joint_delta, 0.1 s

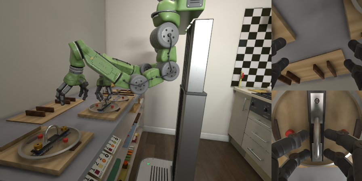R joints -40 1 74 32 51 -134 -92, 449 114 91, 0 3 -100, -100 -3 0, 22, tips 18 -19 147, 18 19 147, -18 19 147, -18 -19 147. L joints 26 -10 65 71 74 -146 -72, 518 337 150, 32 -13 -94, 39 92 0, 96, tips 18 56 146, 18 -56 146, -18 -55 147, -18 56 147. Torso joints 702. Base. Camera 71 898 344, 20 -96 -22, -98 -21 3

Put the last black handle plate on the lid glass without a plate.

R500501508496505493505500t500500500i500500500m500500500r500500500 L500500500500500500500501t500500500i500500500m500500500r500500500
